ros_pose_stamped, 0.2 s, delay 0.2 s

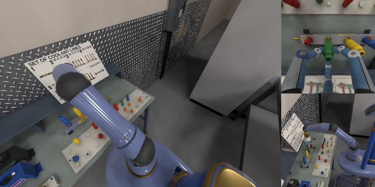R 597 -21 148, -2 0 -100, 49 87 -1, 25, tips 0 -20 146, 19 11 146, -16 10 145. Base. Camera -9 90 729, 43 -52 -74, -77 -64 0
pose: {position: {x: 0.5968, y: -0.0215, z: 0.1484}, orientation: {x: -0.255, y: -0.967, z: 0.001, w: 0.012}}
gripper: {position: 0.0246}
thumb: {thumb_x: 0.0000, thumb_y: -0.0200, thumb_z: 0.1459}
index: {index_x: 0.0188, index_y: 0.0112, index_z: 0.1455}
middle: {middle_x: -0.0161, middle_y: 0.0099, middle_z: 0.1451}
base: {forward: 0.0000, left: 0.0000, turn_left: 0.000}

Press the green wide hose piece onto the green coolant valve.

pose: {position: {x: 0.5966, y: -0.0215, z: 0.1211}, orientation: {x: -0.255, y: -0.967, z: 0.002, w: 0.011}}
gripper: {position: 0.0090}
thumb: {thumb_x: 0.0000, thumb_y: 0.0000, thumb_z: 0.1349}
index: {index_x: -0.0072, index_y: -0.0048, index_z: 0.1285}
middle: {middle_x: 0.0069, middle_y: -0.0021, middle_z: 0.1311}
base: {forward: -0.0001, left: 0.0000, turn_left: 0.000}
